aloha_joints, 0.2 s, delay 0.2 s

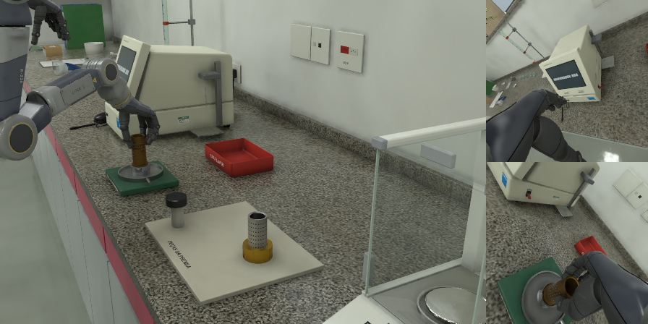R joints 5 -5 -8 105 -6 -64 10, 443 -191 118, 0 0 -100, 99 -10 0, 30, tips 16 25 124, 21 69 125, 4 71 125, -12 65 122, -28 67 109. L joints -54 59 57 112 -44 -98 -30, 492 142 370, 0 0 -100, -100 0 0, 96, tips 15 12 123, 21 -106 124, 4 -106 125, -13 -107 122, -28 -104 102. Torso joints 828. Base. Camera -598 -1092 550, 82 45 -35, 48 -88 -1
[-0.948, 1.028, 0.992, 1.954, -0.769, -1.713, -0.532, 1.00, 0.015, 0.012, 0.123, 0.021, -0.106, 0.124, 0.004, -0.106, 0.125, -0.013, -0.107, 0.122, -0.028, -0.104, 0.102, 0.088, -0.084, -0.138, 1.839, -0.109, -1.115, 0.166, 0.31, 0.016, 0.025, 0.124, 0.021, 0.069, 0.125, 0.004, 0.071, 0.125, -0.012, 0.065, 0.122, -0.028, 0.067, 0.109, 0.828, 0.000, 0.000, 0.000]

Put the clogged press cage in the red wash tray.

[-0.948, 1.028, 0.992, 1.954, -0.769, -1.714, -0.532, 1.00, 0.015, 0.012, 0.123, 0.021, -0.106, 0.124, 0.004, -0.106, 0.125, -0.013, -0.107, 0.122, -0.028, -0.104, 0.102, 0.085, -0.078, -0.142, 1.853, -0.118, -1.136, 0.180, 0.15, 0.018, 0.055, 0.113, 0.021, 0.050, 0.119, 0.004, 0.060, 0.121, -0.012, 0.063, 0.122, -0.028, 0.065, 0.109, 0.828, 0.000, 0.000, 0.000]
